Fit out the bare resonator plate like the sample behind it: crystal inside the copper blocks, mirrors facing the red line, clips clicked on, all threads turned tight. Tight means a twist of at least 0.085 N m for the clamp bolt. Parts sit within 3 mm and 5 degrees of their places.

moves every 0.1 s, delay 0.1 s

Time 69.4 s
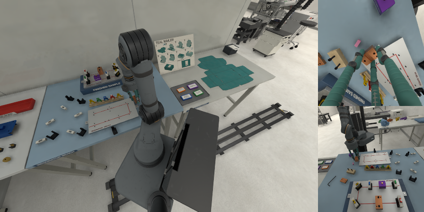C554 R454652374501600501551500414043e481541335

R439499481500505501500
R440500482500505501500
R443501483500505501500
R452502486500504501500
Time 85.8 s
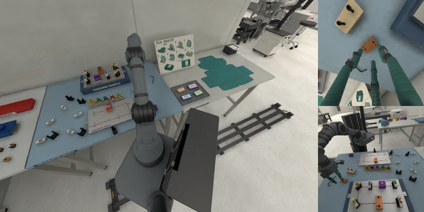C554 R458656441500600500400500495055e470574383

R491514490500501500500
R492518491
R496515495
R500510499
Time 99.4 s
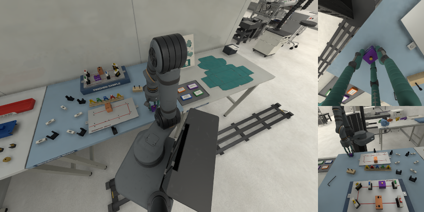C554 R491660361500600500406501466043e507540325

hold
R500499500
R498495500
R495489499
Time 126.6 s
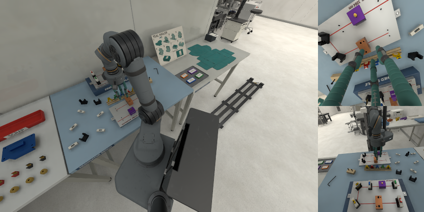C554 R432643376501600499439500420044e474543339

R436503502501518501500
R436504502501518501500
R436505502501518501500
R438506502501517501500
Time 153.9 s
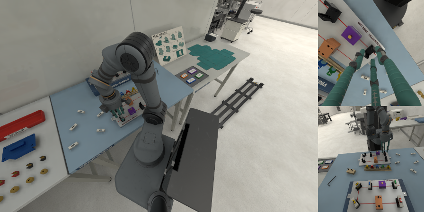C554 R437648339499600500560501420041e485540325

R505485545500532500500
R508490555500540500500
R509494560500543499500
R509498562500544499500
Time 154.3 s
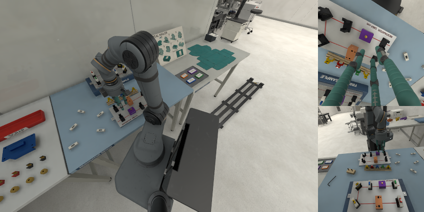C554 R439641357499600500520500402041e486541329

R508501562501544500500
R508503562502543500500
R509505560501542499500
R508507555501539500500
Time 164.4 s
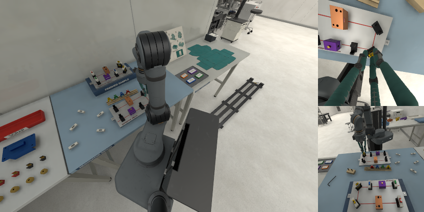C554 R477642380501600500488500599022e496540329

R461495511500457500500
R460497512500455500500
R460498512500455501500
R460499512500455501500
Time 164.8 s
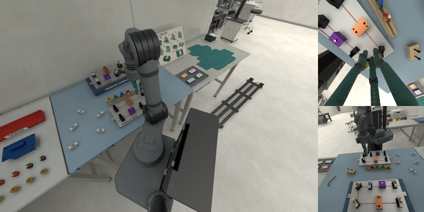C554 R460640385501600500430501571022e488541336

R460500511500455501500
R460501512500455500500
R460502512501455500500
R461504511501456501500
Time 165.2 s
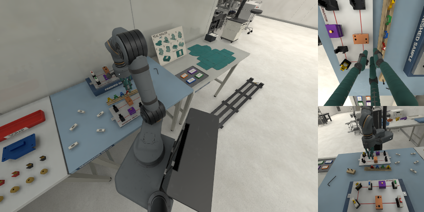C554 R444640389501600500402501518022e477545344

R464506510500459501500
R471508509500466501500
R478509507501475501500
R487508504501485501500
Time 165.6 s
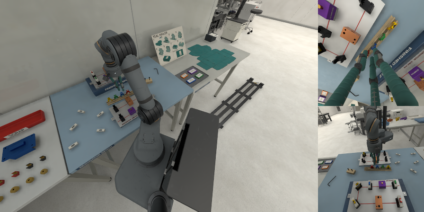C554 R428643393501600499411500454022e466550350

R494506501501493501500
hold
R501501500500500500500
hold
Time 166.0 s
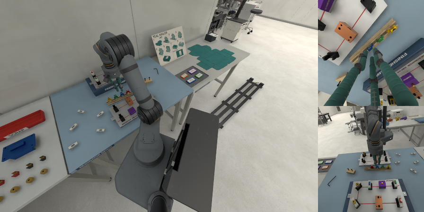C554 R425645394500600500416500445022e463551352

R500500501
hold
hold
hold
R499505497
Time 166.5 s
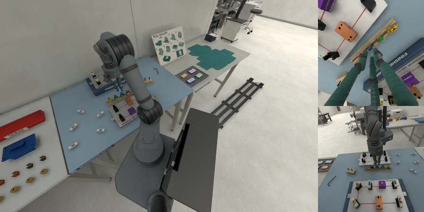C554 R425646394500600500416500445022e463551352

R499511494
R499517495e501506503
R500520498e500507505
R501516499
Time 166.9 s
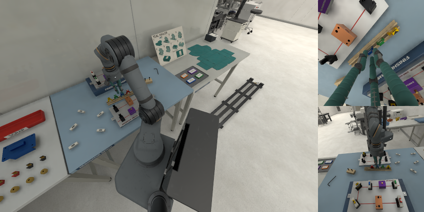C554 R425651393500600500416500445022e463552353

R499509499
R499504500
R500501500500499500500
hold
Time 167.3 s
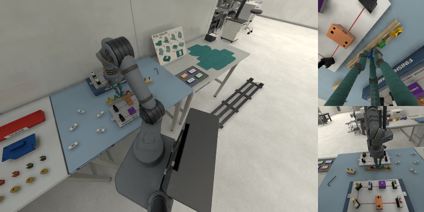C554 R425655392500600500416500445022e462554354

R500500500
R500500500500500500478
hold
hold
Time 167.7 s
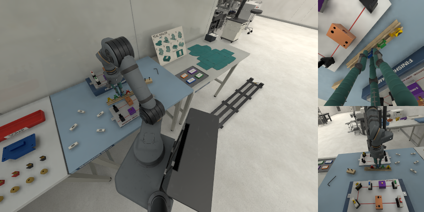C554 R425655392500600500417500445018e462554354

hold
hold
hold
hold
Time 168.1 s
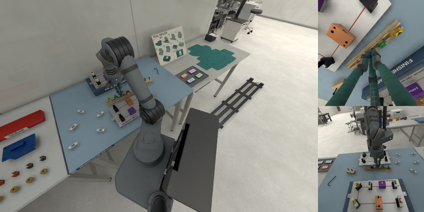C554 R425655392500600500417500445010e462554354

hold
R500499500
R500494500
R501487499
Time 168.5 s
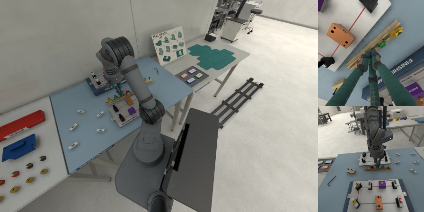C554 R425655392500600500417500445010e462554354

R505478497500495500500
R510471493500488500500
R522471485500477500500
R533475478500465499500
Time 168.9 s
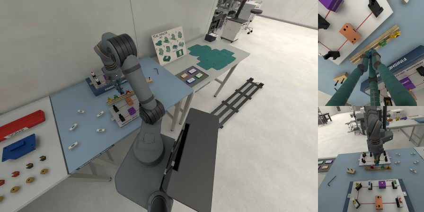C554 R428644390499600501425500434010e467550350

R539483474499458499500
R541490473499456499500
R541496473499455499500
R541499472499455498500
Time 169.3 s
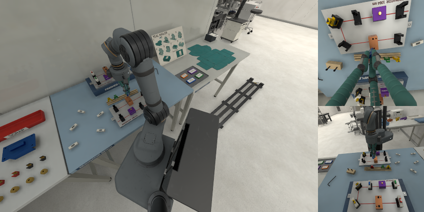C554 R443637381499600501471501404010e482543338

R540502472499456498500
R539504474499458499500
R532506479499465499500
R524507484499473499500
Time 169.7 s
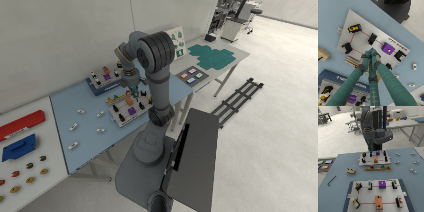C554 R462638368499600501543501410010e498540326

R514507490499483499500
R507505495500492500500
hold
hold
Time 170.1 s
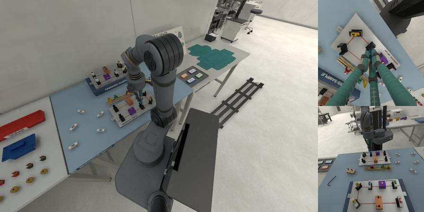C554 R468640364499600500562501421010e503540322

R500500500
hold
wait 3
R500501500500500499500
R500504500500502498500
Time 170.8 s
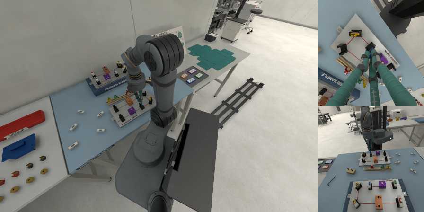C554 R468640364500600500561501421010e503540322

R500505500
R500505500
R500505500
R500505500
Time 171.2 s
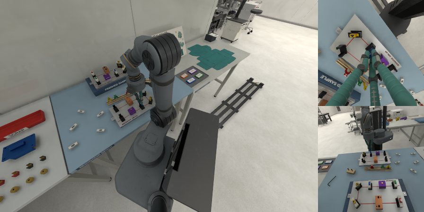C554 R468643364501600500560499420010e502540323

R500505500
R500505500
R500505500
R500505500
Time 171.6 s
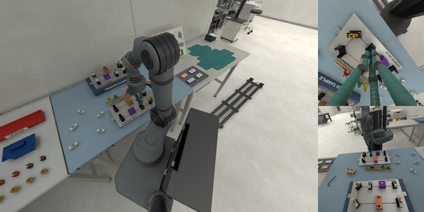C554 R468645364501600500560500420010e501540324

R500505500
R500505500
R500504500
R500504500
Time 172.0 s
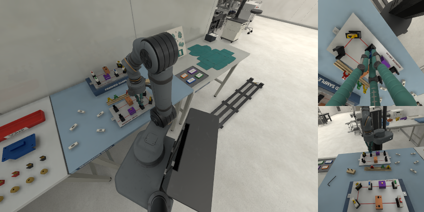C554 R468647364501600500560499420010e500540325

R500505500
R500505500
R500504500
hold
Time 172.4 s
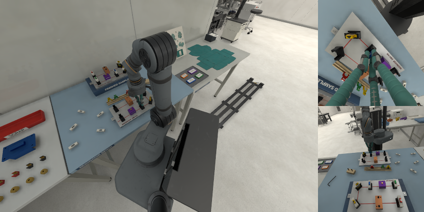C554 R468649364501600500560499420010e499540326

hold
R500501500500500500512
hold
hold
hold
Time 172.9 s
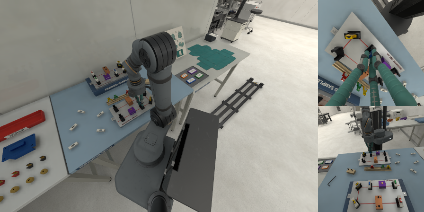C554 R468650364501600500560500420014e499540327

R500498500
R500493500
R499488501500501500500
R496485502500505500500
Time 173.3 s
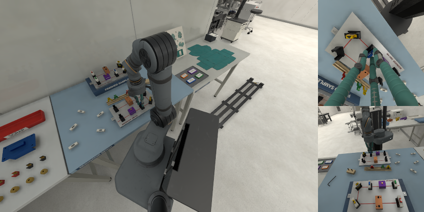C554 R468648364501600500560500420022e500540326

R489486505500510500500
R476490511500521500500
R464493517500532500500e475504520
R454496521499539500500e467506526
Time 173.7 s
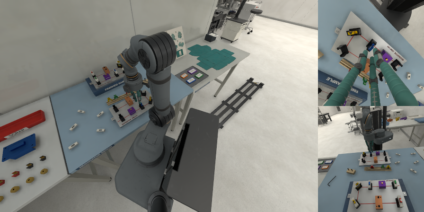C554 R462642367501600500544500410022e497540327

R450498522500543501500
R448500523500546501500
R448501523500546501500
R449503523501545501500
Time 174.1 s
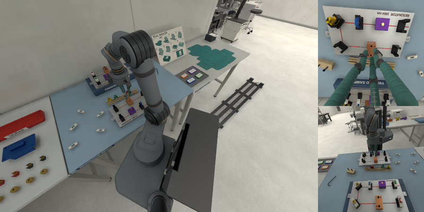C554 R441641376501600499481499402022e480543338

R452504522502543501500
R459505518502536501500
R469506514501527501500
R481505510501517501500
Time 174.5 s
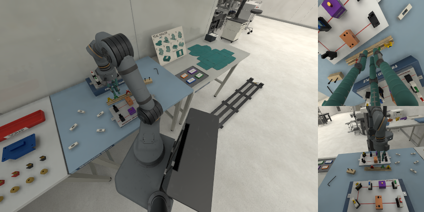C554 R420643384501600499426500432022e462549347

R492504505501508501500
R498502502
R500501501501500501500
hold
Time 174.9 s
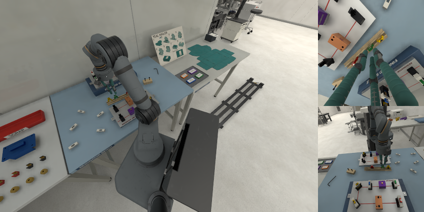C554 R415645387500600499416500446022e457552350

R500500500
hold
hold
hold
R499505497
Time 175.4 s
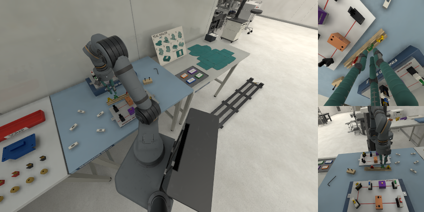C554 R415645387500600500416500445022e457551349

R499511495
R499518495
R499522497
R500517499
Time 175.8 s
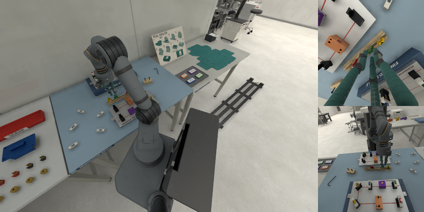C554 R414650386500600500416500445022e457552350

R500509500
R500503500
R500501500
hold
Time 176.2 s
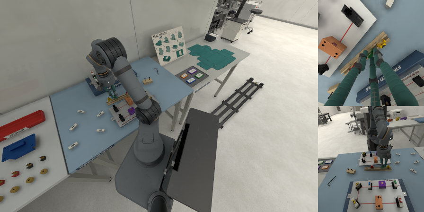C554 R414655385500600500416500445022e455553351

hold
R500500500500500500478
hold
hold
hold
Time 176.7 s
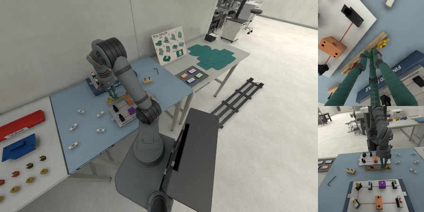C554 R414655385500600500416500445015e455553351

hold
hold
hold
hold
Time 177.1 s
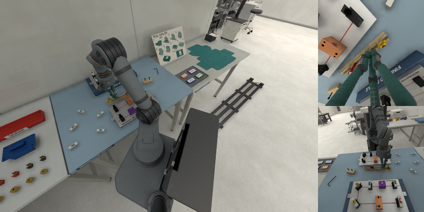C554 R414655385500600500416500445010e455553351

R500499500
R500494500
R501487499500499500500
R503479493500494500500e510494492
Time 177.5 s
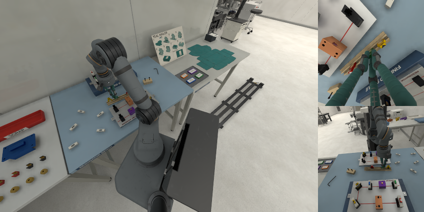C554 R414654385500600500416500445010e456553350

R507473486500486500500
R513473474500474500500
R518477463500463499500
R520483458500457499500
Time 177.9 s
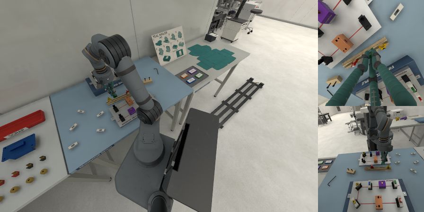C554 R417643379499600500431500428010e463548344

R521488457499455499500
R521493457499455498500
R520496457499456498500
R520499457499457499500
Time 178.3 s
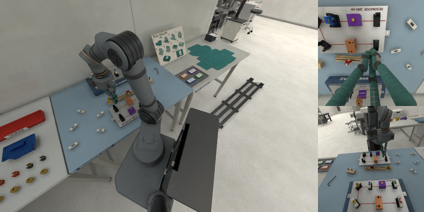C554 R426637360499600501491501400010e476542331

R520502459499459499500
R516506467499466499500
R511508475498474499500
R506508485498484499500
